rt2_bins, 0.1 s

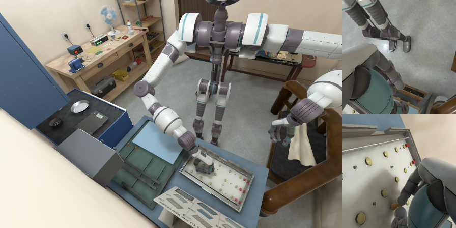R 668 101 24, 48 8 -87, -7 100 5, 0, tips 25 45 133, 27 70 135, 9 55 81. L 417 461 204, 39 24 -89, 67 58 45, 25, tips 22 -36 153, 30 -81 154, 6 -81 155. Base. Camera 1038 142 992, -59 -33 -74, -38 92 -10

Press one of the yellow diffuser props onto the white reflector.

0 128 128 127 128 128 128 255 128 128 128 128 128 128 128 128 128 128 128 128 128 128 128 202 128 128 128 128 128 128 128 128 128 128 128 128
